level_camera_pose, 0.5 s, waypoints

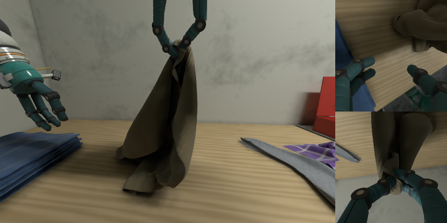R 29 -64 273, 13 84 53, -97 0 23, 0, tips 0 2 143, 12 12 148, -12 18 144. L -293 102 297, 45 89 0, 83 -41 -38, 56, tips 0 37 145, 12 -36 147, -12 -36 147. Base. Head 5 15. Camera 1085, 0 26 97, 100 0 0
R507484318513584553403500523000t500500500i500500500m500500500 L427526324545589500583459462056t500500500i500500500m500500500 B500500500 E500500

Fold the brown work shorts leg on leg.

R509466323510573568401499516000t500526481i500470484m500485494 Lm500500499 E500501
